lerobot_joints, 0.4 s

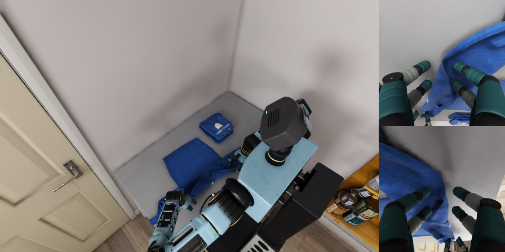R joints 38 71 -91 140 36 -50 -84, 247 -129 33, 12 37 -92, -96 29 0, 35, tips 19 -26 131, 19 25 131, -19 25 131, -19 -25 131. L joints 17 81 -60 130 68 -45 -126, 294 213 33, 6 -39 -92, 99 14 1, 35, tips 18 25 131, 19 -25 131, -19 -25 131, -19 25 131. Torso joints 750. Base. Camera -25 480 1146, 48 -44 -76, -69 -72 -2
{"right_j1.pos": 37.9, "right_j2.pos": 70.7, "right_j3.pos": -91.4, "right_j4.pos": 139.9, "right_j5.pos": 35.8, "right_j6.pos": -50.4, "right_j7.pos": -84.1, "right_grip.pos": 31, "right_thumb_x.pos": 18.5, "right_thumb_y.pos": -25.7, "right_thumb_z.pos": 131.4, "right_index_x.pos": 18.6, "right_index_y.pos": 25.3, "right_index_z.pos": 131.3, "right_middle_x.pos": -18.6, "right_middle_y.pos": 25.3, "right_middle_z.pos": 130.9, "right_ring_x.pos": -18.6, "right_ring_y.pos": -24.9, "right_ring_z.pos": 131.1, "left_j1.pos": 16.9, "left_j2.pos": 81.1, "left_j3.pos": -59.7, "left_j4.pos": 129.8, "left_j5.pos": 67.5, "left_j6.pos": -45.3, "left_j7.pos": -126.0, "left_grip.pos": 31, "left_thumb_x.pos": 18.3, "left_thumb_y.pos": 25.4, "left_thumb_z.pos": 131.0, "left_index_x.pos": 18.6, "left_index_y.pos": -25.4, "left_index_z.pos": 131.3, "left_middle_x.pos": -18.6, "left_middle_y.pos": -25.3, "left_middle_z.pos": 131.5, "left_ring_x.pos": -18.6, "left_ring_y.pos": 25.4, "left_ring_z.pos": 131.5, "t1.pos": 750.5, "forward.pos": 0.0, "left.pos": 0.0, "turn_left.pos": 0.0}

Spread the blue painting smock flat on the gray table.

{"right_j1.pos": 40.3, "right_j2.pos": 70.4, "right_j3.pos": -90.0, "right_j4.pos": 141.0, "right_j5.pos": 41.8, "right_j6.pos": -53.9, "right_j7.pos": -84.9, "right_grip.pos": 32, "right_thumb_x.pos": 18.5, "right_thumb_y.pos": -25.7, "right_thumb_z.pos": 131.1, "right_index_x.pos": 18.6, "right_index_y.pos": 25.8, "right_index_z.pos": 131.4, "right_middle_x.pos": -18.6, "right_middle_y.pos": 25.2, "right_middle_z.pos": 131.1, "right_ring_x.pos": -18.6, "right_ring_y.pos": -25.4, "right_ring_z.pos": 131.1, "left_j1.pos": 18.7, "left_j2.pos": 81.5, "left_j3.pos": -58.4, "left_j4.pos": 131.1, "left_j5.pos": 70.4, "left_j6.pos": -49.5, "left_j7.pos": -125.5, "left_grip.pos": 31, "left_thumb_x.pos": 18.3, "left_thumb_y.pos": 25.4, "left_thumb_z.pos": 131.0, "left_index_x.pos": 18.6, "left_index_y.pos": -25.6, "left_index_z.pos": 131.7, "left_middle_x.pos": -18.6, "left_middle_y.pos": -25.2, "left_middle_z.pos": 131.8, "left_ring_x.pos": -18.6, "left_ring_y.pos": 25.0, "left_ring_z.pos": 131.5, "t1.pos": 750.5, "forward.pos": -0.2, "left.pos": 0.0, "turn_left.pos": 0.0}
